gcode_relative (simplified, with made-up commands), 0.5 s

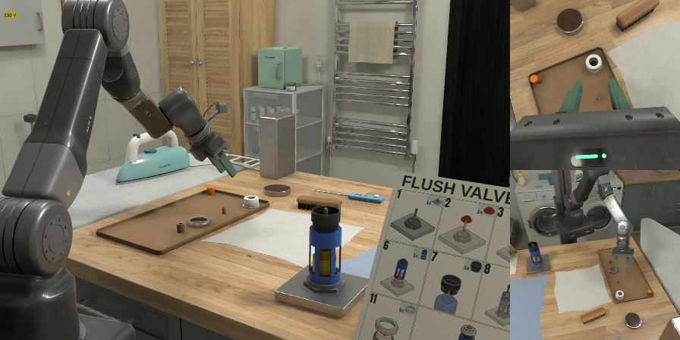R 769 -38 982, 49 -32 -81, -55 -83 0, 42. Base. Camera -639 -662 1395, 90 35 -26, 36 -93 -1

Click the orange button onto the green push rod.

G91 G1 X80.4 Y79.8 Z-26.6 A-0.8 B-0.4 C9.1 S41.6
